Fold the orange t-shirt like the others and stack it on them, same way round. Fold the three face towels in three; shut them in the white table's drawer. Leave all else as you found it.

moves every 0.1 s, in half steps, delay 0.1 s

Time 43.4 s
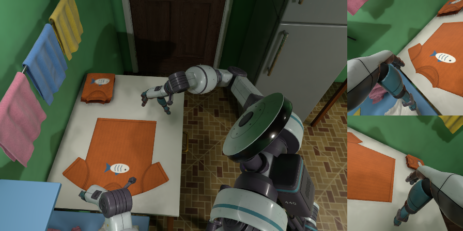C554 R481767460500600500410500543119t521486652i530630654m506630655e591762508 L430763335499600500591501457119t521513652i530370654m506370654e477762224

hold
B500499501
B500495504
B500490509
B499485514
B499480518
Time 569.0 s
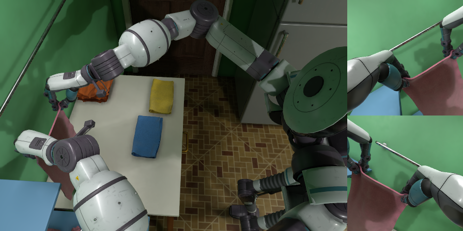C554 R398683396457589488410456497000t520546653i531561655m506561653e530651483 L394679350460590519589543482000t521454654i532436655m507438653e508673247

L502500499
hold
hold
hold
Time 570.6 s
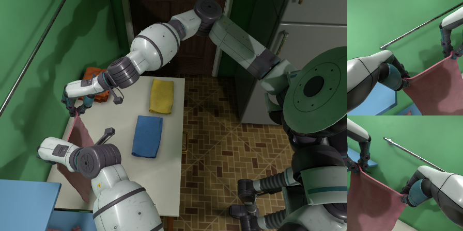C554 R414691394459590488409458498000t520546653i531561655m506561653e536654491 L409687348461590519589542482000t521454654i532436655m507438653e514678237

R547518496499500496500 L547516496499500496500e517502477
R548522495498500494500 L547520496500500494500e515504479
R545518496 L545516496
R545522496500498494500 L547522496498500494500
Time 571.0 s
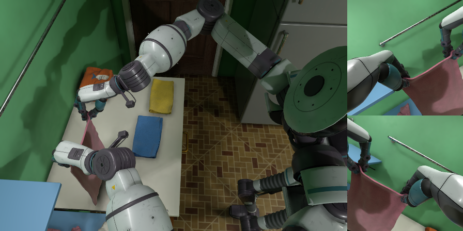C554 R424695394461591488408461498000t520546653i531561655m506561653e540655495 L419691347463591519590540482000t521454654i532436655m507438653e518679232

R544526494500498494500 L545524496498500492500
R543524497500500494500e513498511 L543524497
R543526497500500492500 L542524495500500492500
R542524495500500492500 L543526497500502492500e514498484
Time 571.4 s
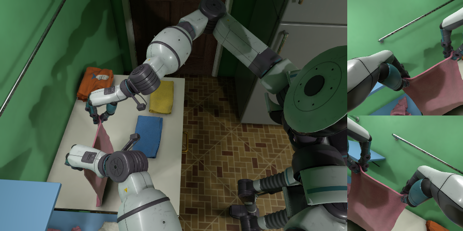C554 R432700393464592488407463498000t520546653i531561655m506561653e542656497 L427696347466592519591537482000t521454654i532436655m507438653e520681229

R540524495500500492500 L540524495498502492500e514496484
R541528497500500492500 L540528495498500492500
R541532497500500492500 L541530497498500492500
R538530496500500494500 L539528498500500494500
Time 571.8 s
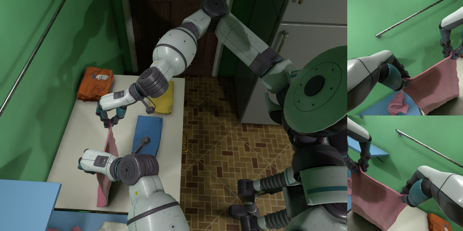C554 R441705392469594488405468498000t520546653i531561655m506561653e544656499 L436701346471594518593533481000t521454654i532436655m507438653e523681226

R536532497500500494500 L538530496500500492500
R536534497500500492500e506506507 L538534496498500492500
R536532497498500492500e508504508 L536534497498500492500
R536534497498500492500 L536534497500500492500
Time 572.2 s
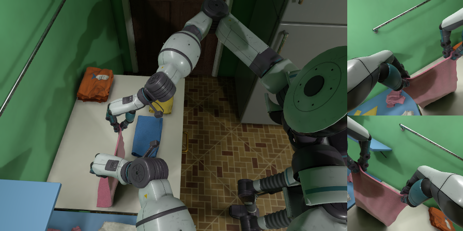C554 R450713391474596487404473498000t520546653i531561655m506561653e546659502 L446709345475595518594528481000t521454654i532436655m507438653e526684223

R534534497500500492500 L536534497500500492500e511504489
R534534497500500492500 L536534497498500492500
R534536497500500492500 L534534497498500492500
R534538497500500492500 L534536497500500492500
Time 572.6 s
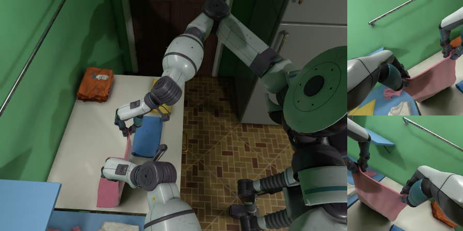C554 R458720391478597486402478499000t520546653i531561655m506561653e547662503 L453716344480597517596523481000t521454654i532437655m507438653e528686221

R534536497500500492500 L534534497500500492500
R534534497500500492500e503506503 L534534497498500492500
R534534497500500492500e503504503 L536534497498500492500
R534534497500500492500e503506505 L536536497500502492500
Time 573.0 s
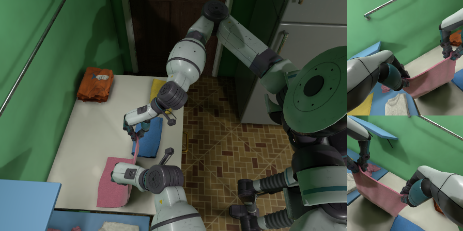C554 R466728390484598486401483499000t520546653i531561655m506561653e547664504 L461724344485597517597518481000t521454654i532437655m507438653e530689219

R534536497500500492500 L534534497499502490500
R536536497500500492500 L534536497499500490500e508504492
R534536497499500490500 L534534497499500490500
R534536497499500490500 L534534497497500490500
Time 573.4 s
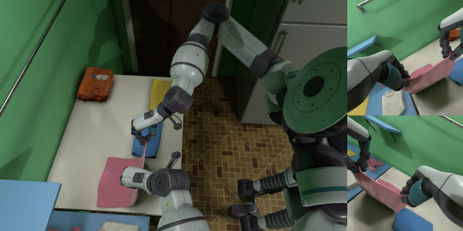C554 R472734390488598486401488499000t520546653i531561655m506561653e548666505 L468730343491598517597512481000t521454654i532437655m507438653e531690218

R534536495499498490500 L534534497497500490500
R532536498499500490500e501508504 L534536497499500490500
R532536498499500490500e501508504 L534536497499500490500
R534536495499500490500e499510502 L534536497499500490500
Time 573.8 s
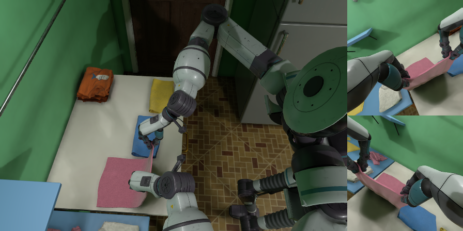C554 R480742389495599485400495499000t520546653i531561655m506561653e548669506 L475738343498599516598505481000t520454654i532437655m507438653e533692216

R534538497499500490500e501514504 L534538497499500490500
R532536498499500490500e499510502 L532534498499500490500
R531536498499500490500 L532534496499500490500
R528530497500500492500 L528532497497500490500
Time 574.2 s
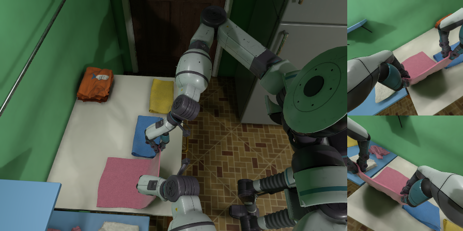C554 R488750388503599485400503499000t520546653i531561655m506561653e548672506 L483746342505599516598498481000t520454654i532437655m507438653e535696215

R522524498500500494500 L522524496498500492500
R516518500498500494500 L516518500
R508510500499500496500 L510510499
L504504499499500498500
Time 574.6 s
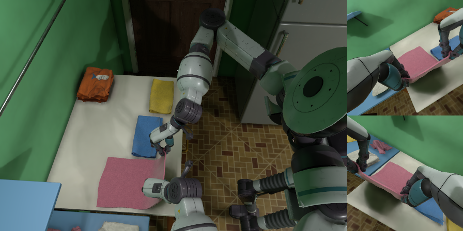C554 R493755388507598484400507499000t520546653i531561655m506561653e548674506 L488751342509598515598494481000t520454654i532437655m507438653e535697215

hold
R500500500
hold
hold
hold
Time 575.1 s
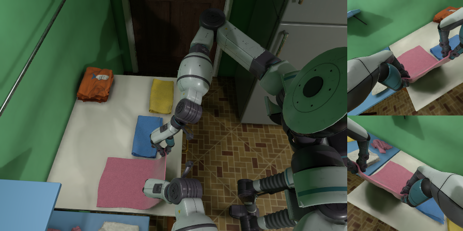C554 R493755388508598484400507499000t520546653i531561655m506561653e547674506 L488751341510598515598493481000t520454654i532437655m507438653e535697215

R496506501499500496500 L496506501499500498500e498494501
R495512503498500494500 L490514503500500494500
R489516505497500490500 L485522504499500490500
R485522506499500488500 L481528505499500488500
R477522506499500488500 L474528505499502488500
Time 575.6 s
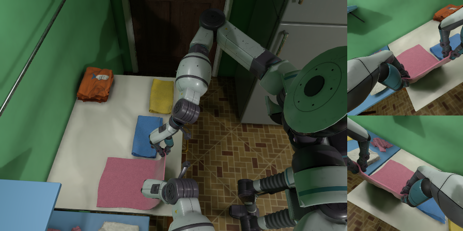C554 R492757388512598483401511499000t520546653i531561655m506561653e547674506 L487754342514598515598489481000t520454654i532437655m507438653e534697216

R472524503499500488500 L468526502499502488500
R468522502499500488500 L463524502499500490500
R464520503499500490500e481500484 L463520502500498492500
R462516504498500492500e484498488 L464518503500500492500e483498515
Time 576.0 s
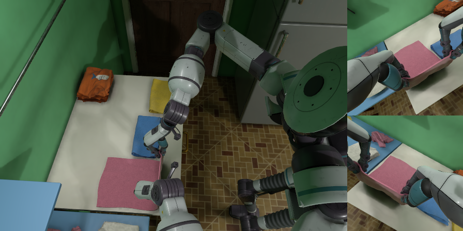C554 R486763389522596483402522498000t520546653i531561655m506561653e543676503 L480760343523596514596479481000t520454654i532437655m507438653e530700220

R462516504498500494500e484502488 L464516503500500492500e482500519
R462518504498500494500e484504486 L464516503498500494500e484500517
R464524505500500494500 L466524503498500494500
R464522503500500494500 L463522502500500494500
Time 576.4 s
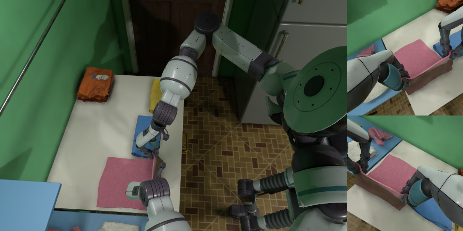C554 R478767390527595482404527498000t520546653i531561655m506561653e540676500 L473764343529595513595474481000t520454654i532437655m507438653e526700224

R468524502498500492500 L468526502500500492500
R468528504498500492500 L469528502498500494500
R470528504498500494500 L470528504498500494500
R472528503500500494500 L472530503500500494500
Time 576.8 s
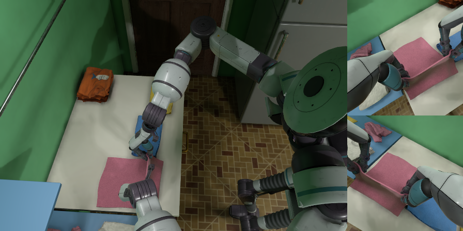C554 R472771390532593481405532498000t520546653i531561655m506561653e537679498 L467768344534593513593469481000t520454654i532437655m507438653e523702227

R472532503500500494500e483510484 L473532501500498494500
R474534503500500494500e483512484 L475534500500498494500
R476534502498500494500e483514482 L476534502498500494500
R480534503498500494500 L480536501498500494500
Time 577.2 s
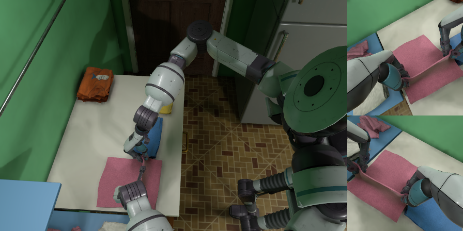C554 R467778391536591481407536497000t520546653i531561655m506561653e533681494 L461775344538591513592464481000t520454654i532437655m507438653e521705231

R484530502499500496500 L484530502498500494500
R490526501501500496500 L490528501
R492518500 L493520498499500498500
R496510501 L496510499
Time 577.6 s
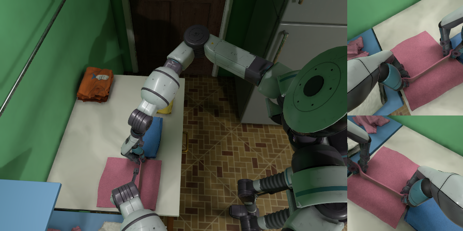C554 R463785391540589481409541497000t520546653i531561655m506561653e530686490 L457782345543590512590460482000t520454654i532437655m507438653e518709235

hold
hold
hold
Rt504528489i498482492m501494497 Lm500506497
